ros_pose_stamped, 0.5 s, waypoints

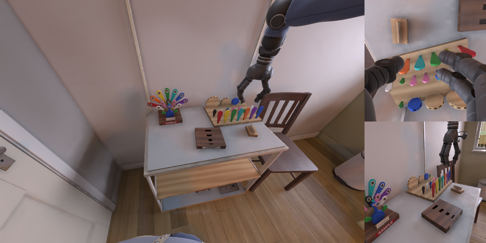R 762 -259 998, 0 1 -100, -1 100 1, 51, tips 0 -44 177, 15 30 178, -15 30 178. Base. Camera 139 8 1336, 74 12 -66, 15 -99 0
pose: {position: {x: 0.7624, y: -0.2588, z: 0.9978}, orientation: {x: 0.004, y: -1.000, z: -0.006, w: 0.002}}
gripper: {position: 0.0508}
thumb: {thumb_x: 0.0000, thumb_y: -0.0437, thumb_z: 0.1768}
index: {index_x: 0.0152, index_y: 0.0295, index_z: 0.1781}
middle: {middle_x: -0.0152, middle_y: 0.0295, middle_z: 0.1781}
base: {forward: 0.0000, left: 0.0000, turn_left: 0.000}

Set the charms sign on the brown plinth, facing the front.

pose: {position: {x: 0.7552, y: -0.2885, z: 0.9679}, orientation: {x: 0.008, y: -1.000, z: -0.007, w: 0.003}}
gripper: {position: 0.0176}
thumb: {thumb_x: 0.0000, thumb_y: -0.0205, thumb_z: 0.1768}
index: {index_x: 0.0152, index_y: 0.0185, index_z: 0.1782}
middle: {middle_x: -0.0152, middle_y: 0.0185, middle_z: 0.1782}
base: {forward: -0.0001, left: 0.0002, turn_left: 0.000}
